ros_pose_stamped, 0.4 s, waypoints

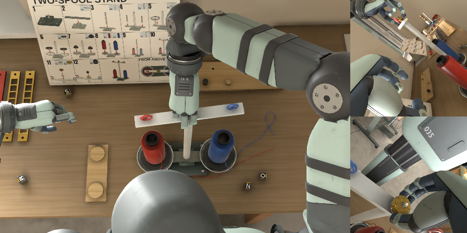R 371 2 1163, 0 0 -100, -100 8 0, 25, tips 13 20 105, 20 58 106, 5 56 105, -8 34 55. L 382 283 1071, 9 -42 -90, -19 89 -43, 23, tips 14 -14 91, 14 -64 91, 5 -36 62, -8 -34 55. Base. Camera 77 30 1935, 35 0 -94, -3 -100 -1
right_pose: {position: {x: 0.3710, y: 0.0020, z: 1.1631}, orientation: {x: -0.679, y: 0.734, z: 0.000, w: 0.002}}
right_gripper: {position: 0.0248}
right_thumb: {thumb_x: 0.0128, thumb_y: 0.0197, thumb_z: 0.1049}
right_index: {index_x: 0.0200, index_y: 0.0577, index_z: 0.1060}
right_middle: {middle_x: 0.0052, middle_y: 0.0565, middle_z: 0.1054}
right_ring: {ring_x: -0.0082, ring_y: 0.0336, ring_z: 0.0551}
left_pose: {position: {x: 0.3816, y: 0.2828, z: 1.0715}, orientation: {x: -0.101, y: 0.971, z: -0.217, w: 0.024}}
left_gripper: {position: 0.0231}
left_thumb: {thumb_x: 0.0136, thumb_y: -0.0143, thumb_z: 0.0905}
left_index: {index_x: 0.0136, index_y: -0.0639, index_z: 0.0914}
left_middle: {middle_x: 0.0052, middle_y: -0.0362, middle_z: 0.0621}
left_ring: {ring_x: -0.0082, ring_y: -0.0339, ring_z: 0.0552}
base: {forward: 0.0000, left: 0.0000, turn_left: 0.000}

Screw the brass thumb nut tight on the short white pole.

right_pose: {position: {x: 0.3718, y: -0.0002, z: 1.1628}, orientation: {x: -0.679, y: 0.734, z: 0.001, w: 0.002}}
right_gripper: {position: 0.0081}
right_thumb: {thumb_x: 0.0143, thumb_y: 0.0353, thumb_z: 0.1005}
right_index: {index_x: 0.0190, index_y: 0.0481, index_z: 0.1034}
right_middle: {middle_x: 0.0050, middle_y: 0.0495, middle_z: 0.1031}
right_ring: {ring_x: -0.0082, ring_y: 0.0336, ring_z: 0.0531}
left_pose: {position: {x: 0.3823, y: 0.2803, z: 1.0718}, orientation: {x: -0.101, y: 0.971, z: -0.216, w: 0.023}}
left_gripper: {position: 0.0236}
left_thumb: {thumb_x: 0.0135, thumb_y: -0.0144, thumb_z: 0.0905}
left_index: {index_x: 0.0132, index_y: -0.0640, index_z: 0.0918}
left_middle: {middle_x: 0.0052, middle_y: -0.0362, middle_z: 0.0622}
left_ring: {ring_x: -0.0082, ring_y: -0.0339, ring_z: 0.0553}
base: {forward: 0.0000, left: 0.0001, turn_left: 0.000}
